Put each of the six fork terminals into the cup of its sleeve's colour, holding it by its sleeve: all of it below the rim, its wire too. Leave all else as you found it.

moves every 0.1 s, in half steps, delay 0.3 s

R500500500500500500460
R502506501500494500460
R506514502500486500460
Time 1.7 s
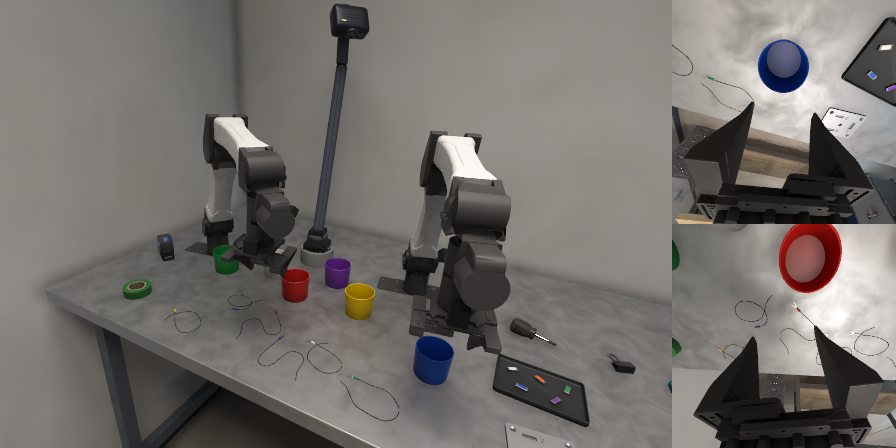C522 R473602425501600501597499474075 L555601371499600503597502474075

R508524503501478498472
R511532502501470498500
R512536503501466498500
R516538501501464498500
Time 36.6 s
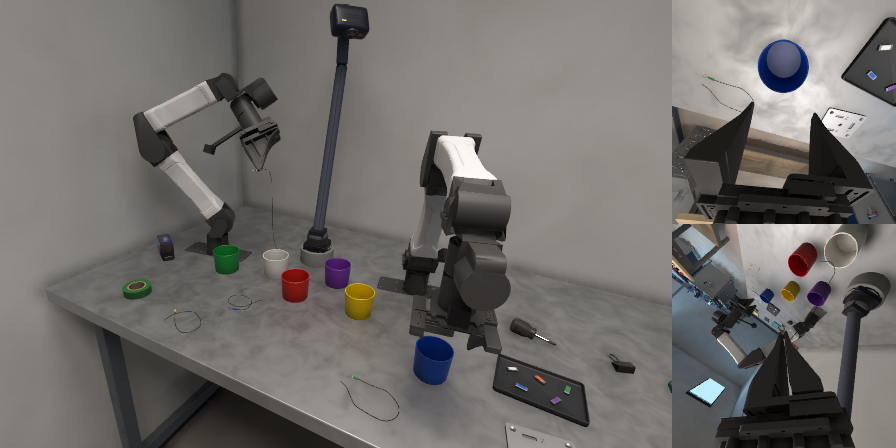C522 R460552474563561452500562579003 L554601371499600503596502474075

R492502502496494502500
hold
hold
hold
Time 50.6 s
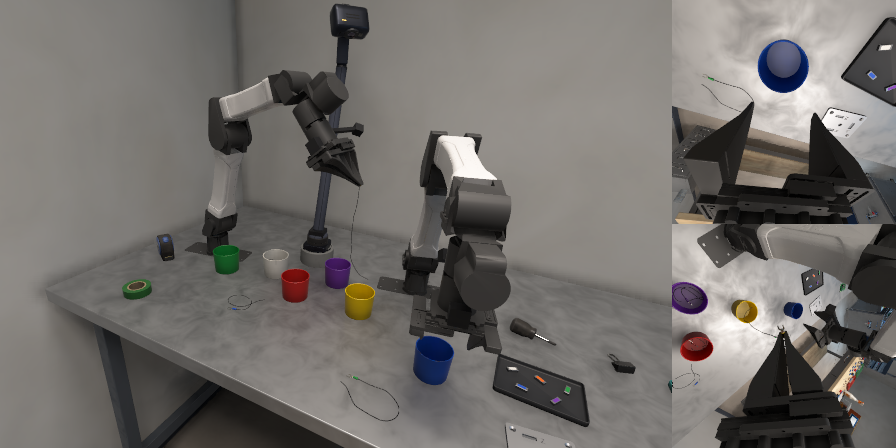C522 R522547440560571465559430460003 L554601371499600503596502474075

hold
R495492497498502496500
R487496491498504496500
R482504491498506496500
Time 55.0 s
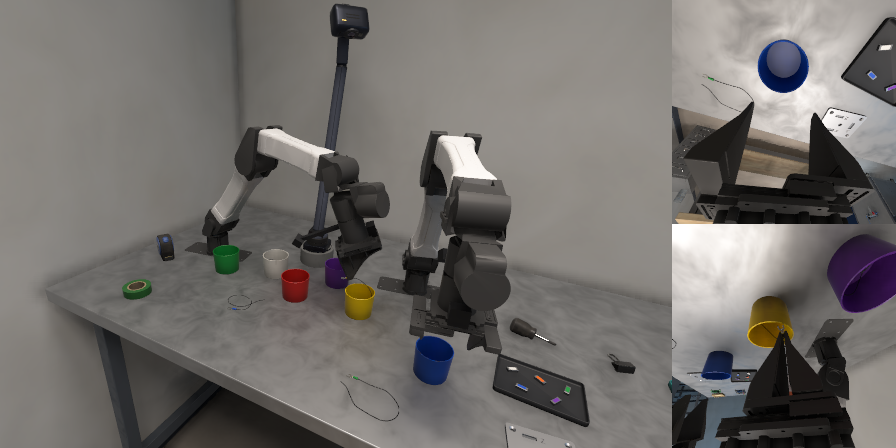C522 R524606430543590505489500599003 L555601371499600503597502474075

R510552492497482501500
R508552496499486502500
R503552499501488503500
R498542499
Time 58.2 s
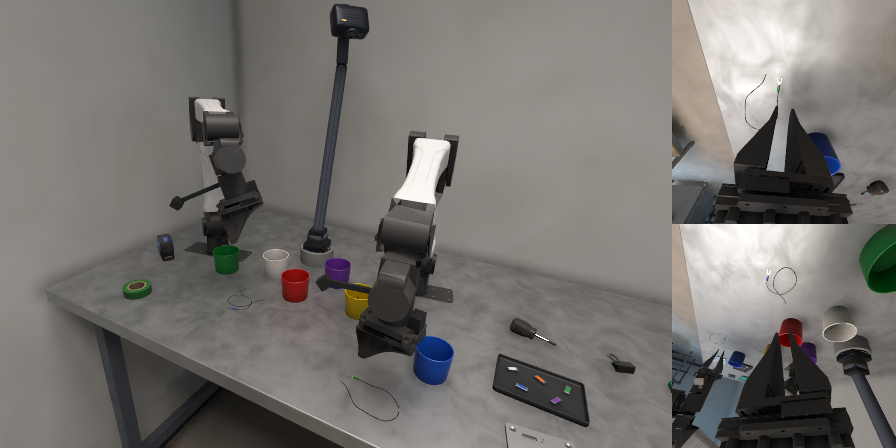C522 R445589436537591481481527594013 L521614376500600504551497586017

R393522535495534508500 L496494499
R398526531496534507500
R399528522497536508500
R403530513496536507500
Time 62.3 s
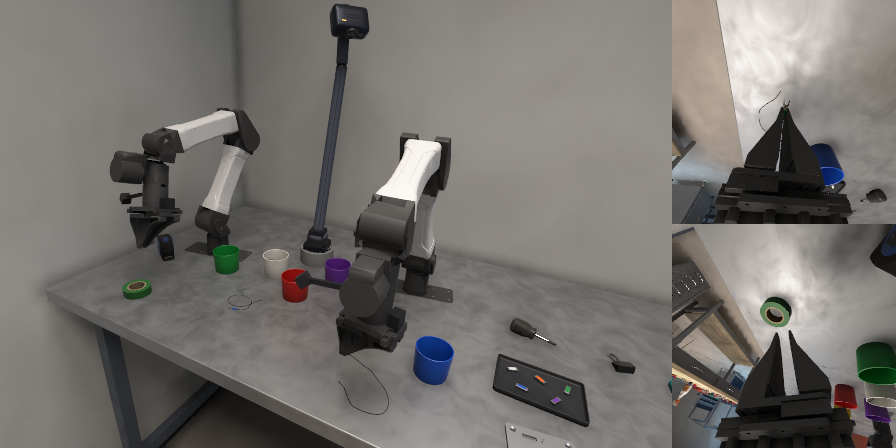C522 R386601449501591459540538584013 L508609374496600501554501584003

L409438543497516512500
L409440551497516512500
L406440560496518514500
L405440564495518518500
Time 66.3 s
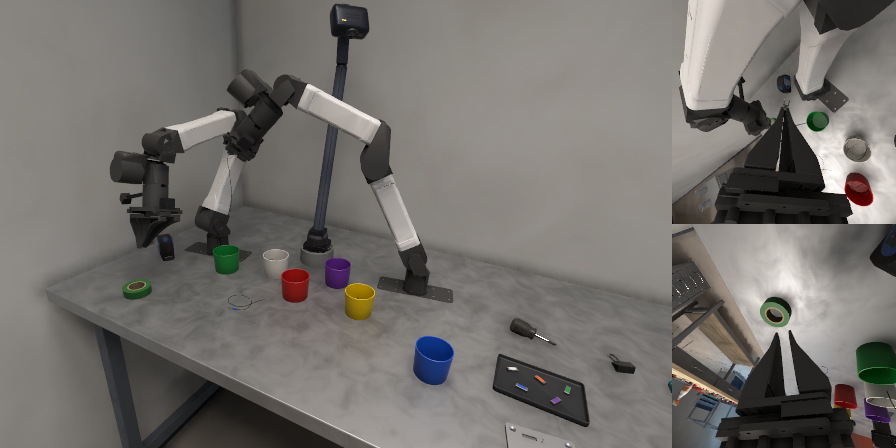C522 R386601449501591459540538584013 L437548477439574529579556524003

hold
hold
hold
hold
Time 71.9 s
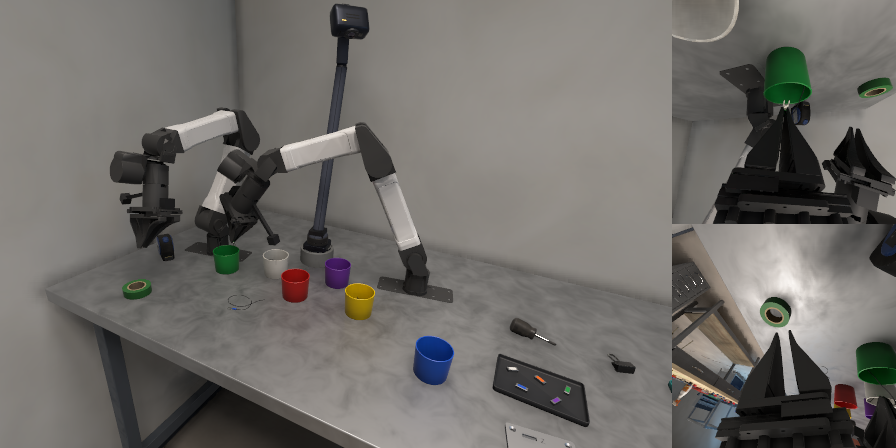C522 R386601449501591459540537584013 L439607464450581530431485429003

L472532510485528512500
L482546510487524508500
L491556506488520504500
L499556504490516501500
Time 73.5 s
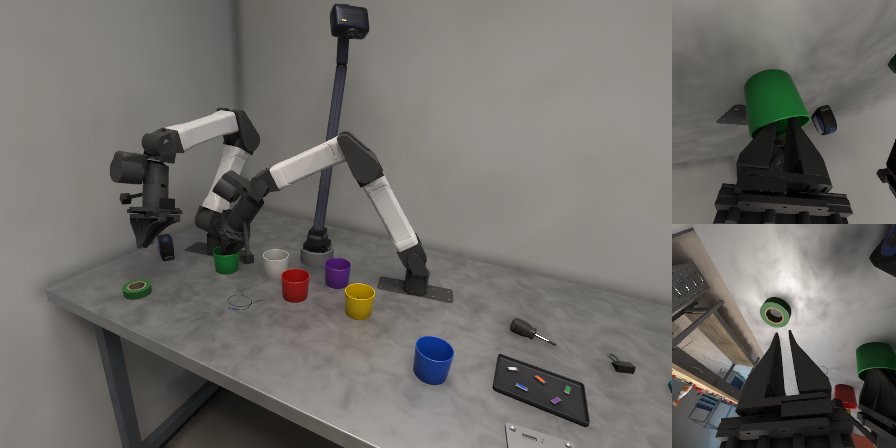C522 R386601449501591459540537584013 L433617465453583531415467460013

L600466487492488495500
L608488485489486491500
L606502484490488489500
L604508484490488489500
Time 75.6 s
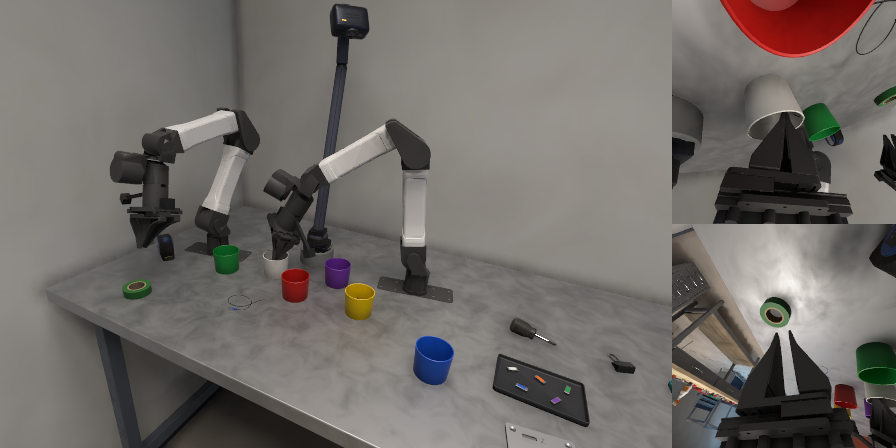C522 R386601449501591459540537584013 L467619459458590515416468456000

hold
L496506502
L500478500
L506446499499502502500
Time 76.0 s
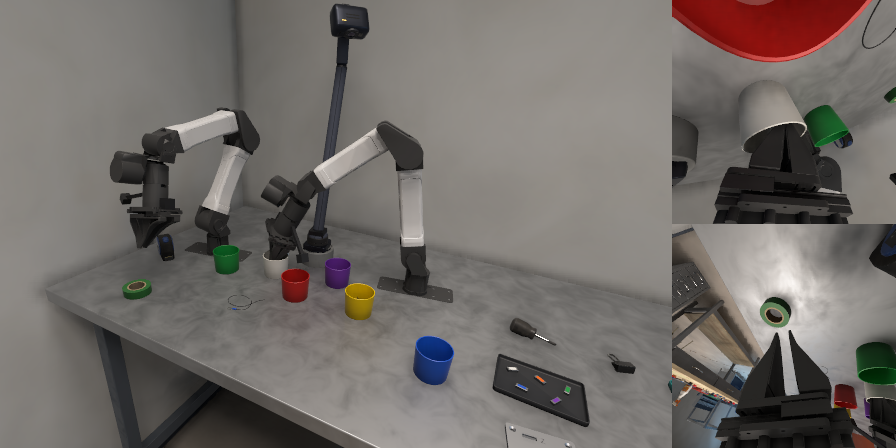C522 R386601449501591459540537584013 L465622461458590514414466462000

L510414492
L509400487499500509500
L505422489
L501458491
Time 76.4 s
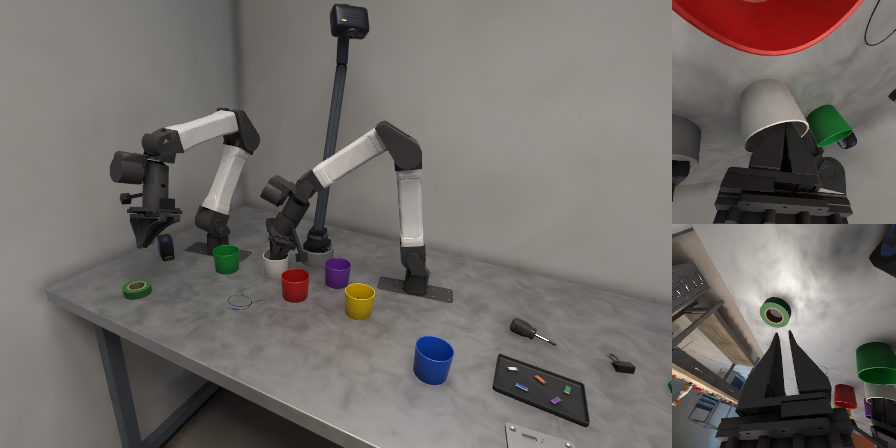C522 R386601449501591459540537584013 L467618460460590514413468462000

L500482493499500502500
hold
hold
L489488483501492498517
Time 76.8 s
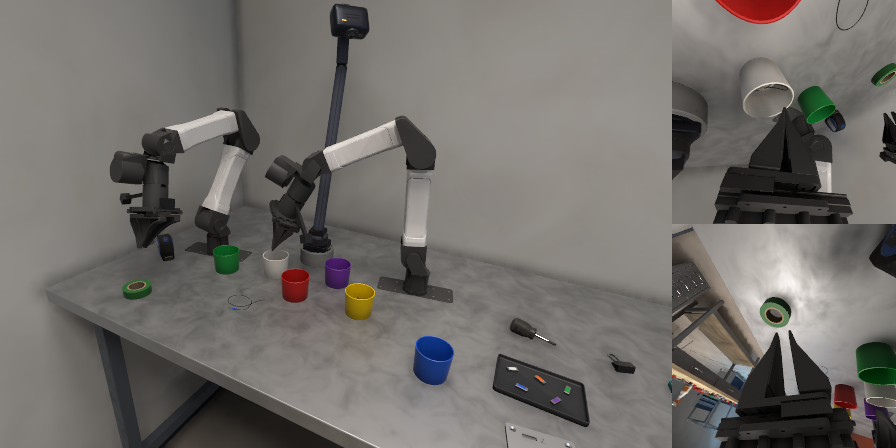C522 R386601449501591459540537584013 L468608459457589515414465463000

L480490472503482492500
L470496461506472487500
L471508457507468483500
L473510451508464481500
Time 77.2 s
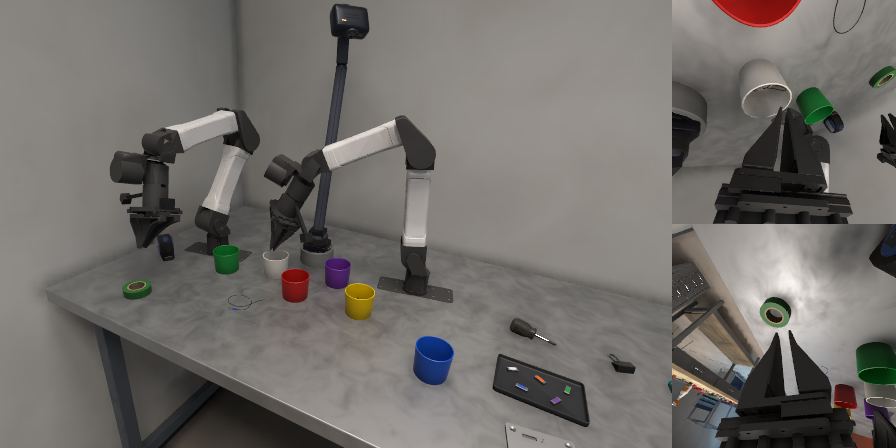C522 R386601449501591459540537584013 L465606456458590512416467456017

L474508449508462481500
L475508447508462481500
L477510447508462481500
L481514445509462482500
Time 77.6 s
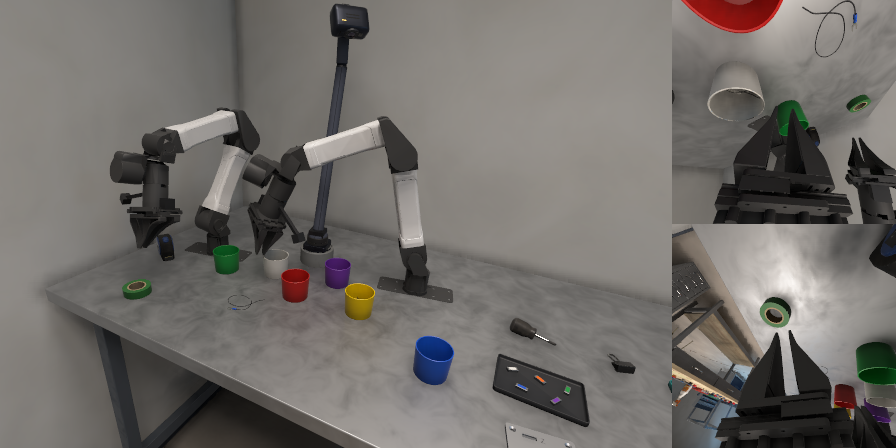C522 R386601449501591459540537584013 L460607448465593508425477438017

L484516444508462484500
L489518445508460484500
L494520448508460484500
L498520448508462484500
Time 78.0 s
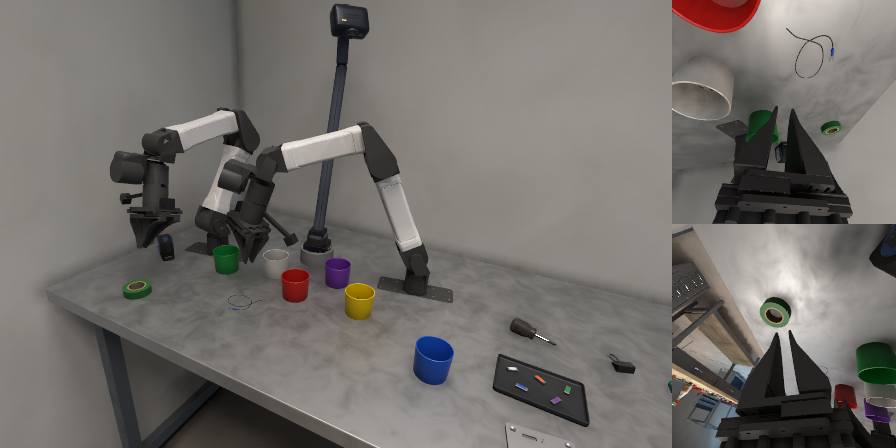C522 R386601449501591459540537584013 L455608438473596506440488421017

L498522448507462483500
L501524448508462484500
L504526450508464484500
L507524457507468486500
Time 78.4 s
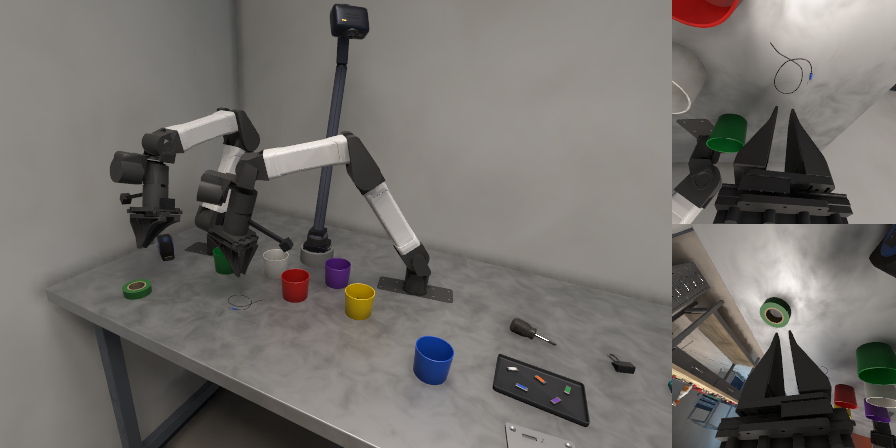C522 R386601449501591459540537584013 L453611427482598504464497407017

L505520467505474489500
L506516480
hold
hold
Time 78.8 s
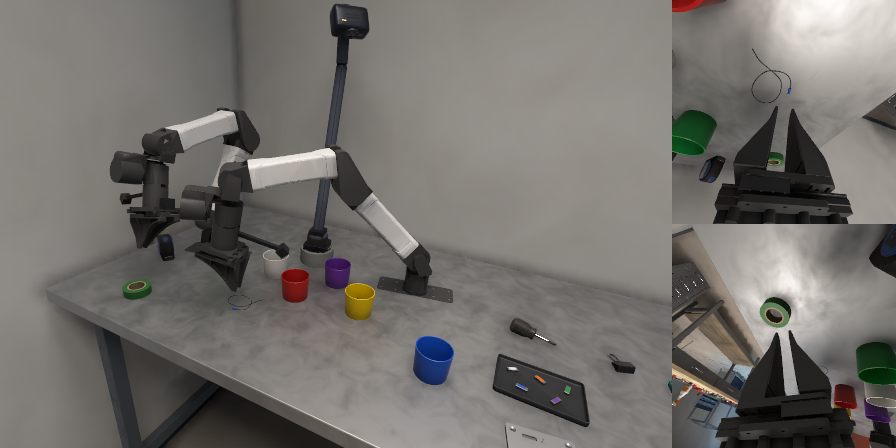C522 R386601449501591459540537584013 L454614420488599505481502402017

hold
L499532497502498497496
L497552498504500498500
L498566499
L500566500
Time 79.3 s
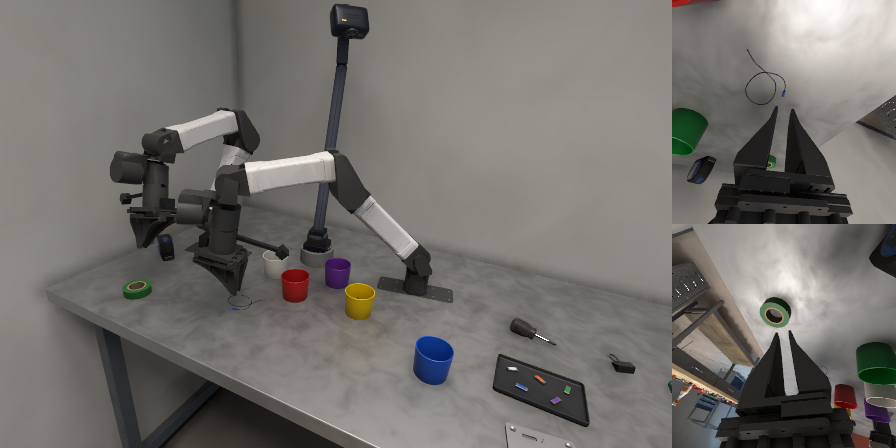C522 R386601449501591459540537584013 L454616419488599505483503402013

L502562501
L502552501
L504540501
hold
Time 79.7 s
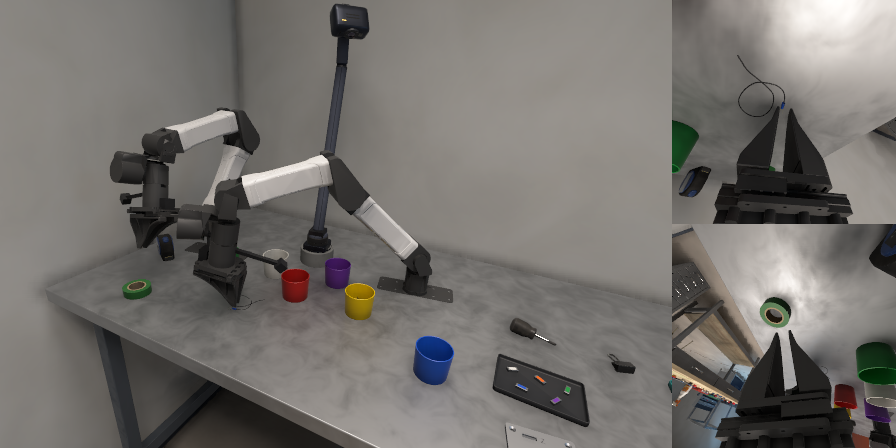C522 R386601449501591459540537584013 L453625420488599505482503402013

hold
L503528502502500497487
hold
hold
hold
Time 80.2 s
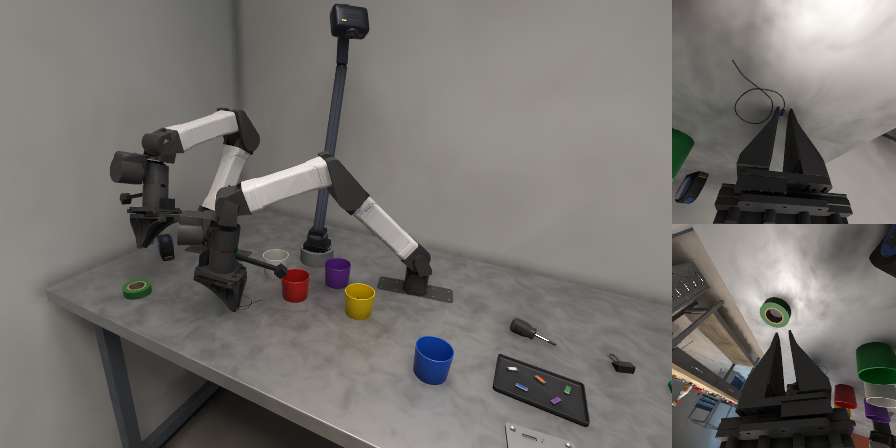C522 R386601449501591459540537584013 L453626420488599506482504402004

L502528497
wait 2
L502498494501500498500
L503466492500500500500
L507432483496500502500
L513410473494500506500
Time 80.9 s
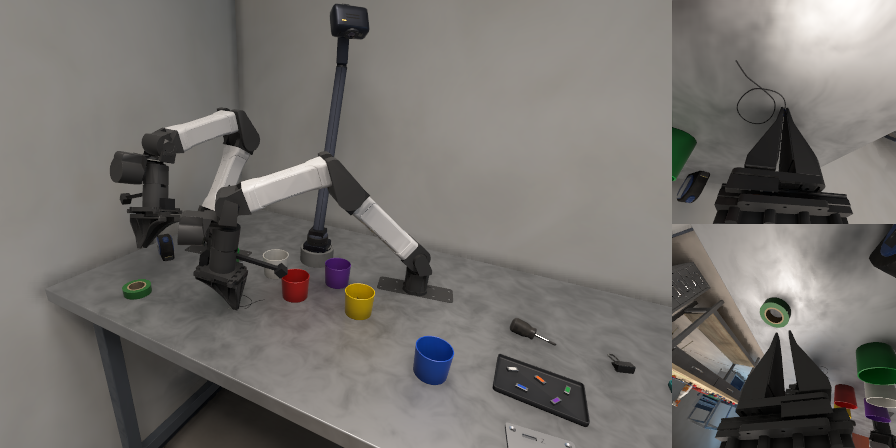C522 R386601449501591459540537584013 L453626420488599506482504402003

L530398448492500509500
L544396426488500511500
L557402413483498511500
L566412414483498508500
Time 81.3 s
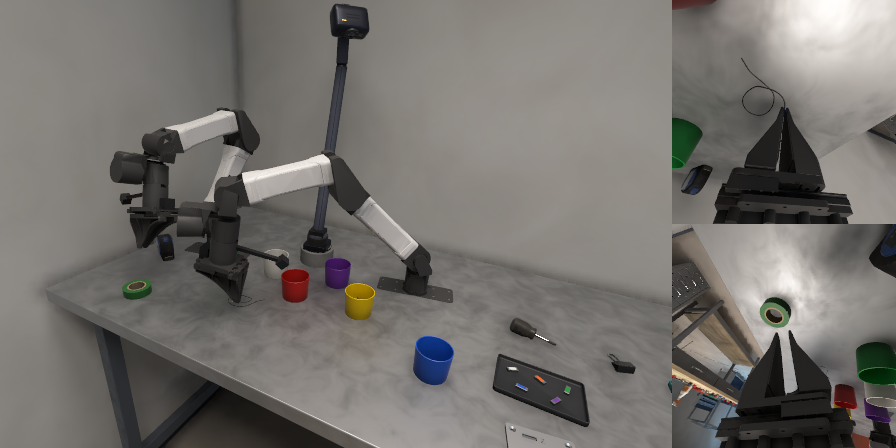C522 R386601449501591459540537584013 L456616417489599506483504402003

L577422419484498502500
L584430423486498500500
L589432430487498498500
L594432433485496497500
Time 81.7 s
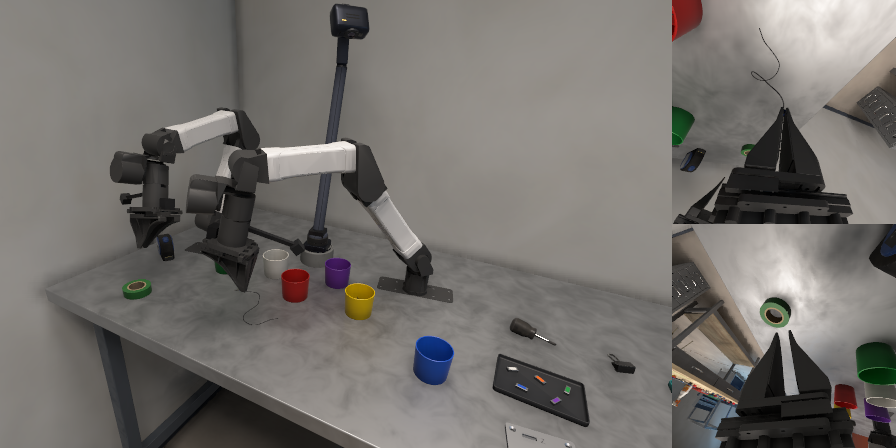C522 R386601449501591459540537584013 L466600401482598496484493401003

L598432438484496499500
L604432444484496499500
L607434451483496496500
L610438457483496493500
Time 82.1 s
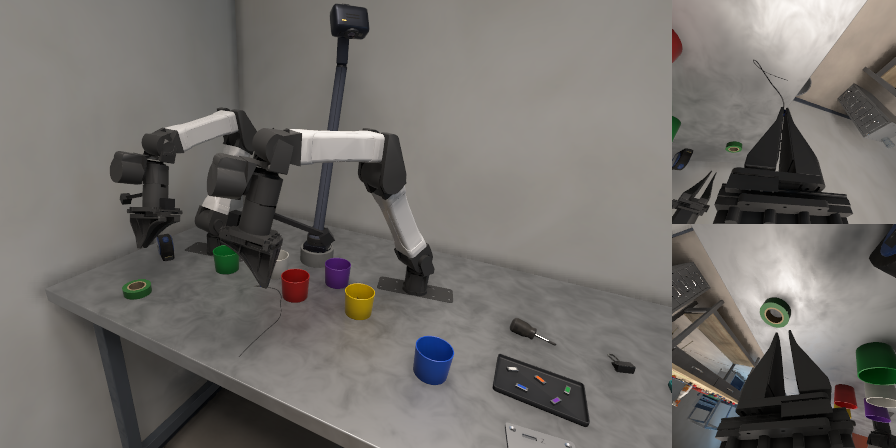C522 R386601449501591459540537584013 L481589387482598487487484402003

L612444464484496495500
L614446469486496493500
L617446474485496490500
L616446483485494490500
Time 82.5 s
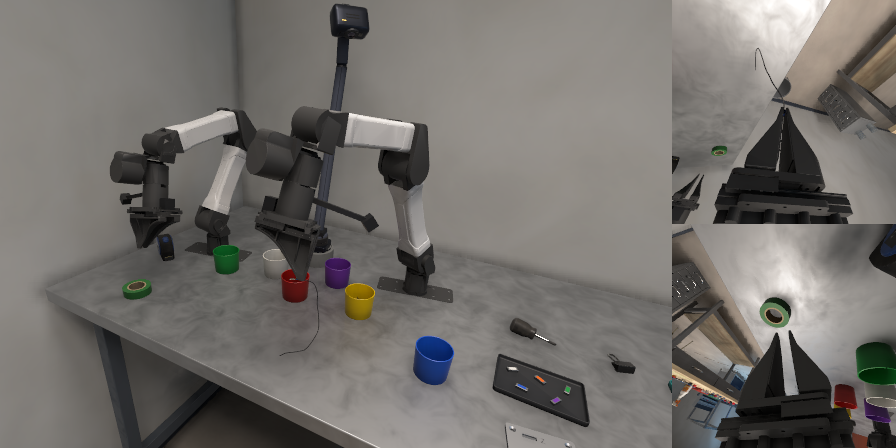C522 R386601449501591459540537584013 L499578377483596476489474404003

L624452490483494489500
L625458496483494489500
L623466499483494486500
L617468500482492488500
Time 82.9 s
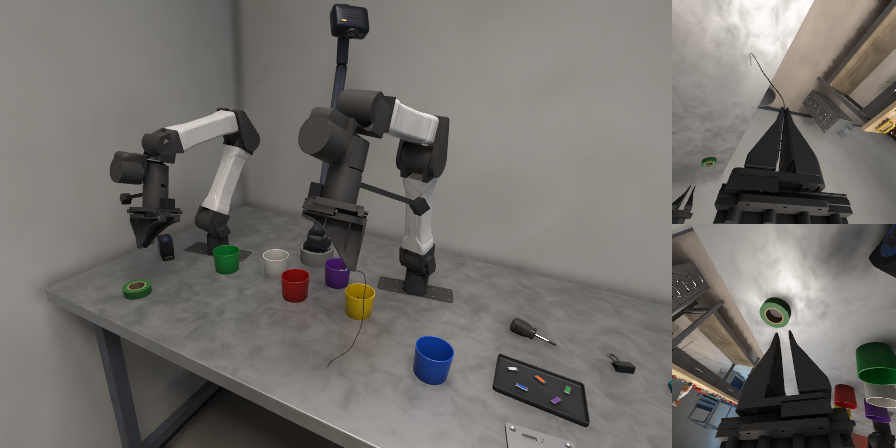C522 R386601449501591459540537584013 L520568371488593465492464407003

L610472508484492487500
L601476514484492487500
L586480518487494487500
L572482521489496488500
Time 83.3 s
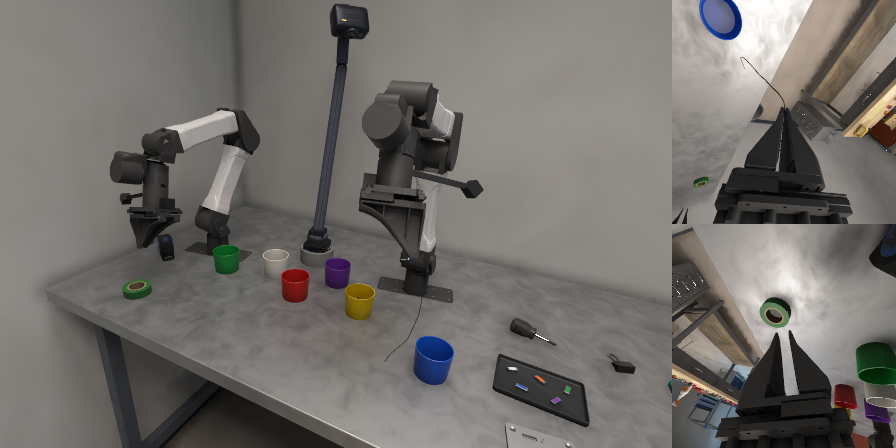C522 R386601449501591459540537584013 L543563371497590455493455411003

L558484517492496490500
L548490515494496491500
L534492510
L522494507496498495500
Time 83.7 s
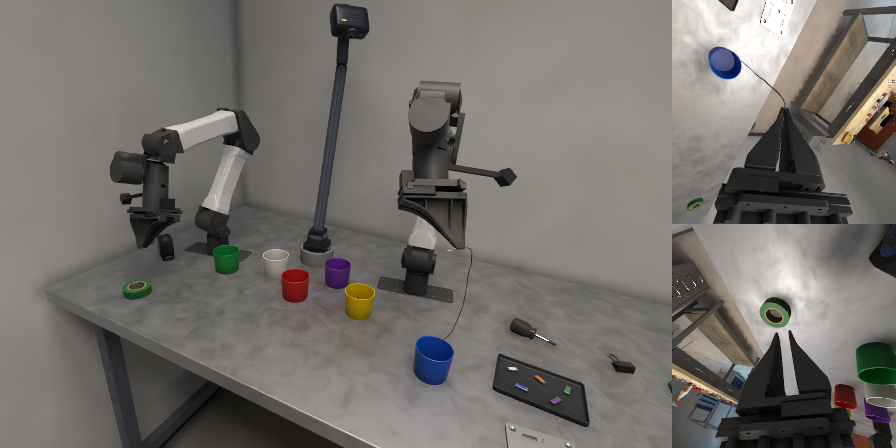C522 R386601449501591459540537584013 L558559374505586450493450414003

L513496502
L509498501
hold
hold
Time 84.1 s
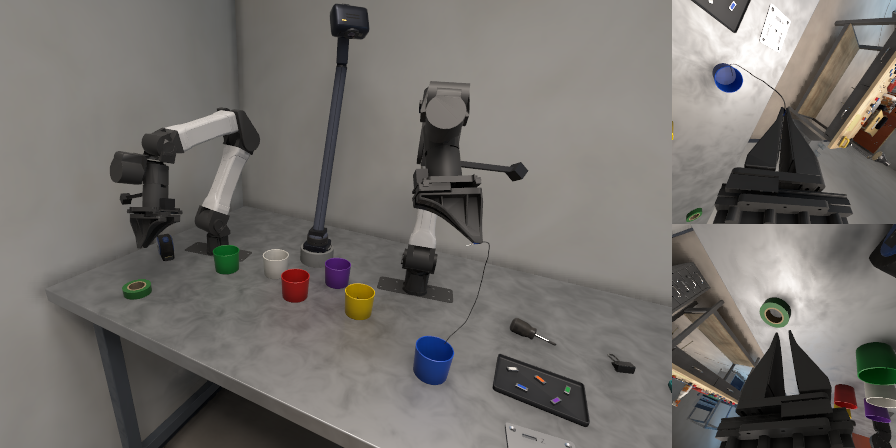C522 R386601449501591459540537584013 L563558376509585448493449414003

hold
hold
hold
hold
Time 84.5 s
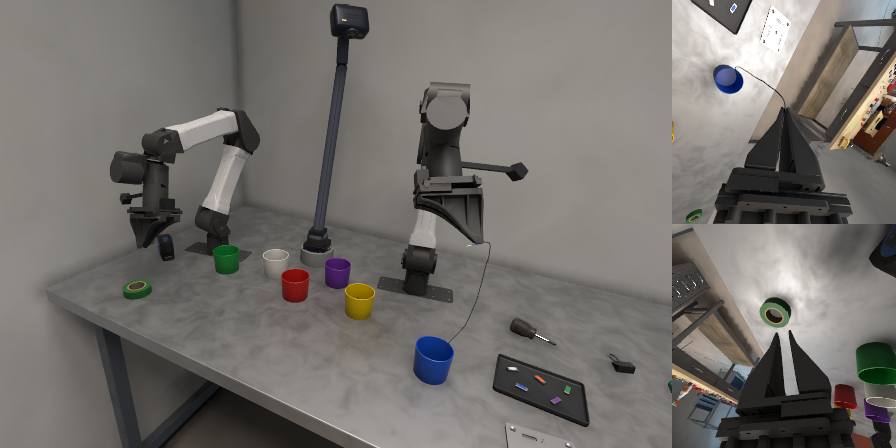C522 R386601449501591459540537584013 L563559376509585449493449414003

hold
hold
hold
hold
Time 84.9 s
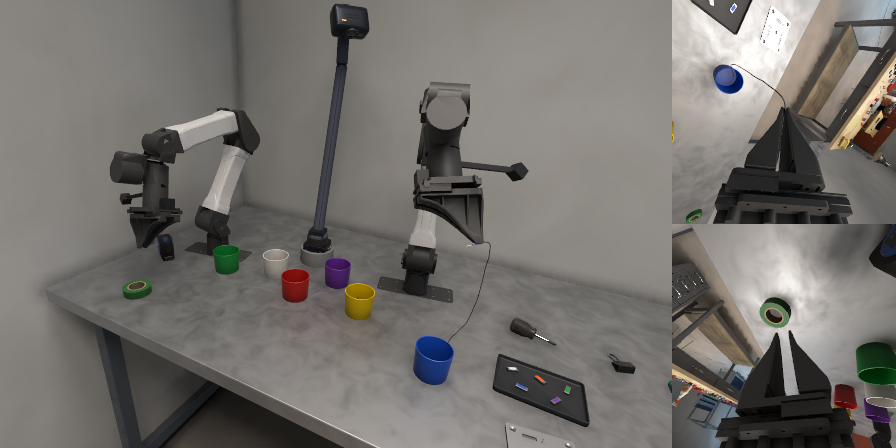C522 R386601449501591459540537584013 L563559376509585449493449414003

hold
hold
hold
hold
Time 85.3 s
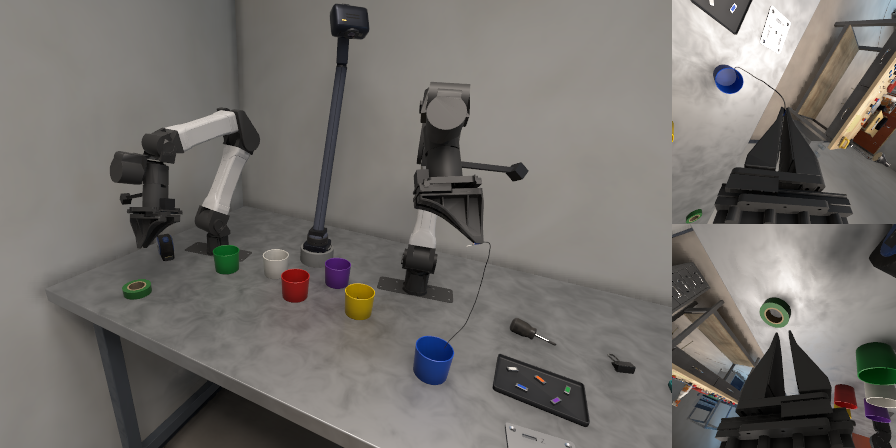C522 R386601449501591459540537584013 L563559376509585449493449414003

hold
hold
L508498505497490505500
L511502512497480512500
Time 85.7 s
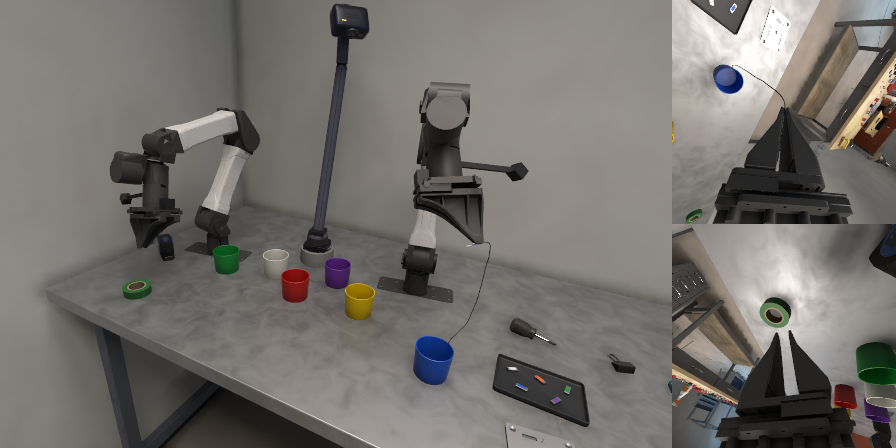C522 R386601449501591459540537584013 L563559376509585449493449414003

L512504518498470518500
L512506522500466522500
L511506524501466524500
L509504523500466526500
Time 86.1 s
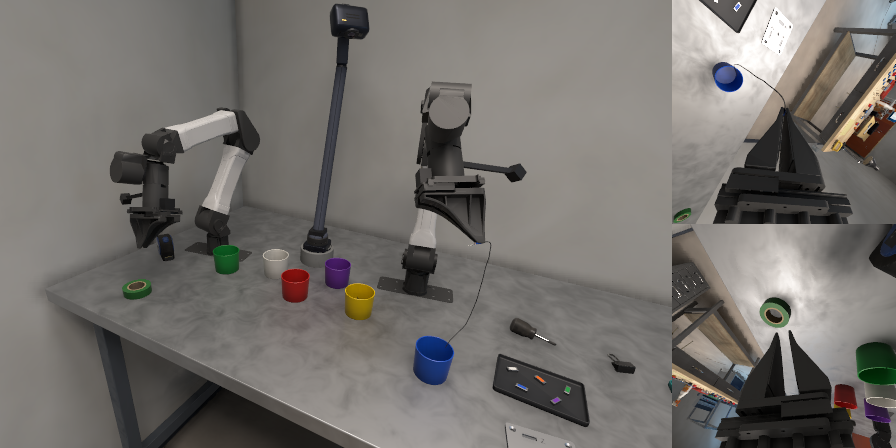C522 R386601449501591459540537584013 L565559378509585449509448415003

L507500522498464525500
L505498522496464524500
L505498522496464524500
L505498522496464524500
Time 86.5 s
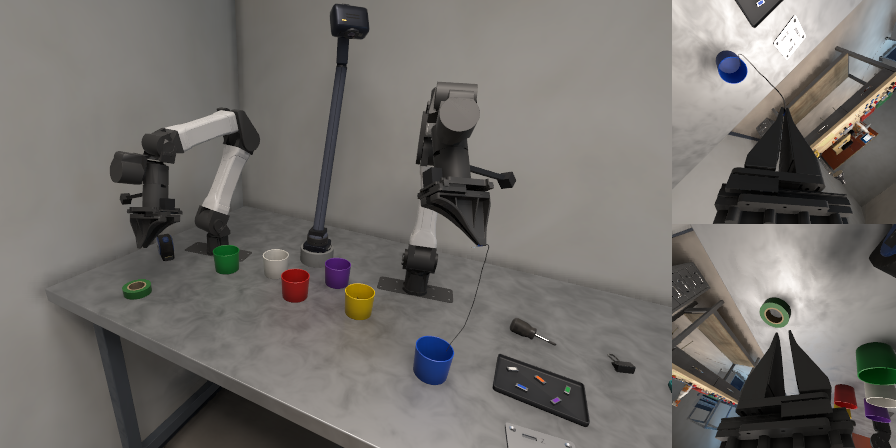C522 R386601449501591459540537584013 L566561381508587451533452419003

L503498521497466522500
L500496522497466522500
L499496523498464525500
L499494523498464525500
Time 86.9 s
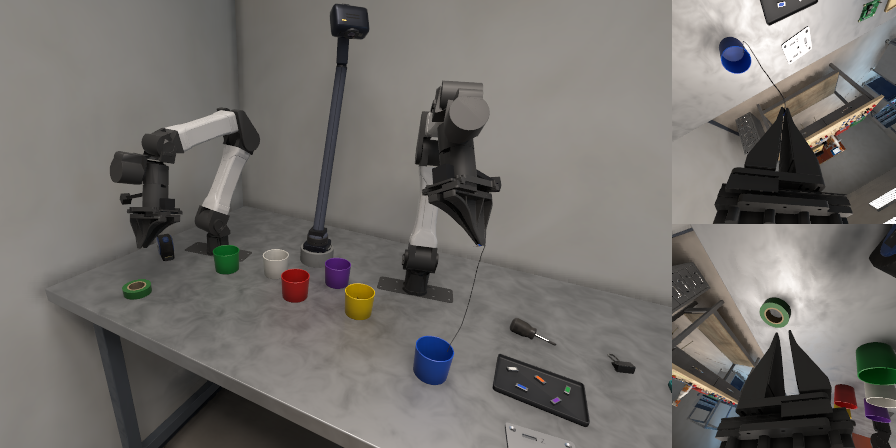C522 R386601449501591459540537584013 L567563384507587452560458432003

L498494521496464524500
L498494518497464522500
L496496517497464522500
L495498518499464523500
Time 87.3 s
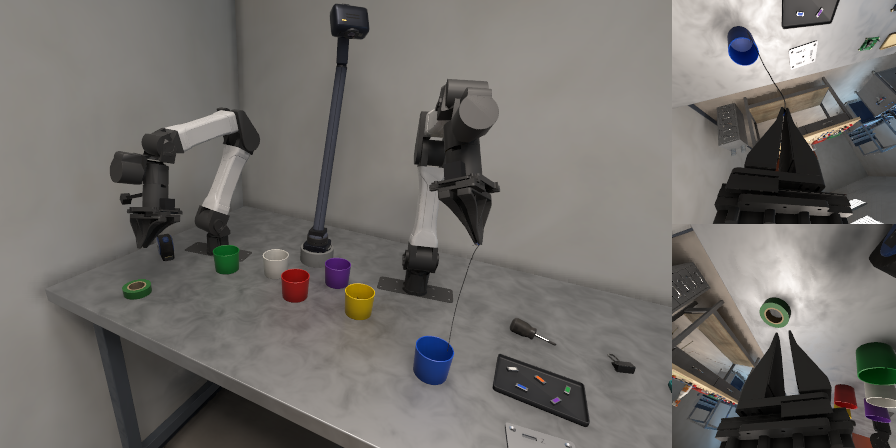C522 R386601449501591459540537584013 L567563387506588453578466447003

L495502518499464523500
L494504520500464522500
L494506520502466523500
L493510522503466524500
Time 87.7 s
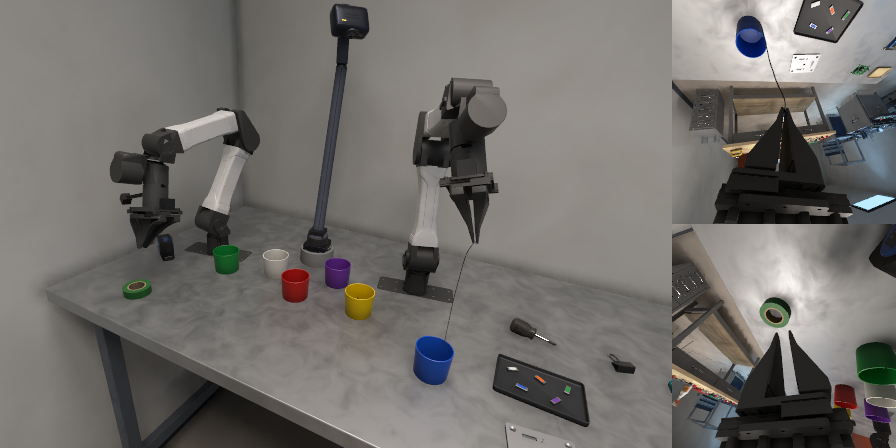C522 R386601449501591459540537584013 L566564389505588453592478468003

L492512519505464522500
L491508518505464522500
L492506516502464523500
L495506516502464523500
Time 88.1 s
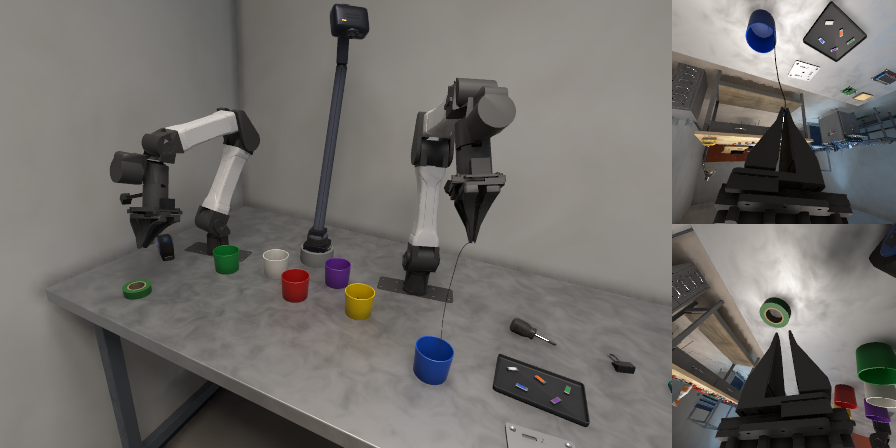C522 R386601449501591459540537584013 L565565391504589454599491491003

L493504514502464523500
L491502511502464523500
L491502511503464521500
L492502512503464521500
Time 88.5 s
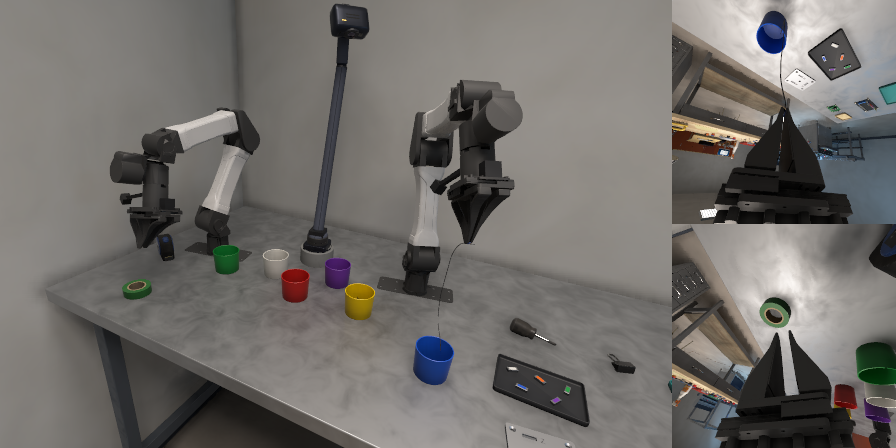C522 R386601449501591459540537584013 L564565393503589455599505515003

L492502512502464523500
L492502512502464523500
L492502509503464521500
L493502507503464521500
